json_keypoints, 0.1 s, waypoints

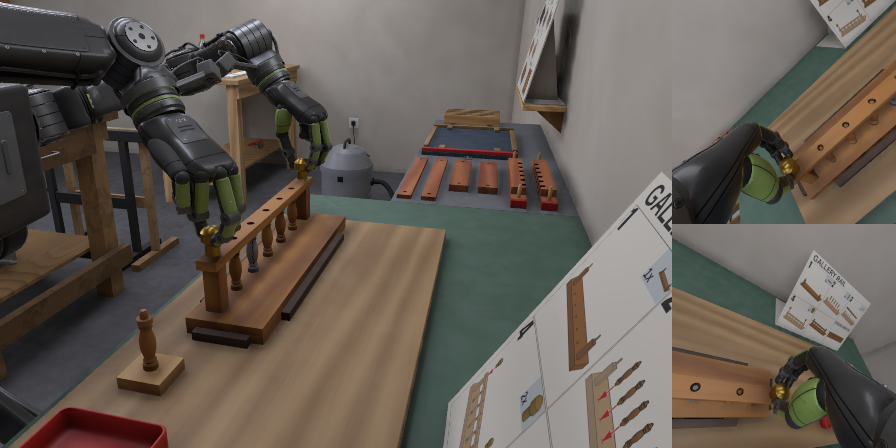R 529 -160 1004, 0 0 -100, 87 -49 0, 19, tips 16 30 124, 24 63 125, 6 65 125, -10 41 59, -21 40 53. L 566 179 1003, 0 0 -100, -97 26 0, 18, tips 15 -31 124, 25 -65 125, 6 -63 125, -9 -40 58, -21 -40 53. Base. Camera 763 -738 1243, -14 92 -36, 99 15 0
{"right": {"points": [528.8, -160.3, 1123.9, 511.8, -150.6, 1003.9, 545.5, -169.5, 1003.8], "thumb": [16.1, 29.9, 123.5], "index": [24.0, 62.5, 124.8], "middle": [5.8, 64.6, 124.6], "ring": [-9.7, 40.9, 58.6], "little": [-21.2, 40.1, 53.2]}, "left": {"points": [565.2, 178.9, 1122.6, 547.2, 183.5, 1002.5, 584.0, 173.5, 1002.6], "thumb": [14.7, -30.6, 123.7], "index": [24.6, -64.9, 125.3], "middle": [5.9, -62.7, 124.7], "ring": [-9.5, -40.0, 58.5], "little": [-21.3, -40.4, 53.1]}, "base": [0.0, 0.0, 0.000]}

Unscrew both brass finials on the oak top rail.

{"right": {"points": [529.4, -161.3, 1125.1, 517.7, -162.7, 1005.2, 540.4, -159.6, 1005.1], "thumb": [15.2, 45.7, 118.6], "index": [22.3, 55.4, 122.8], "middle": [5.8, 56.6, 121.6], "ring": [-9.8, 41.5, 56.5], "little": [-21.2, 41.1, 51.2]}, "left": {"points": [565.8, 178.2, 1123.1, 554.9, 173.3, 1003.1, 577.6, 182.3, 1003.1], "thumb": [15.7, -37.0, 121.8], "index": [23.1, -61.0, 124.4], "middle": [6.2, -59.7, 123.8], "ring": [-9.5, -40.8, 56.8], "little": [-21.2, -40.8, 51.7]}, "base": [-0.1, -0.3, 0.000]}
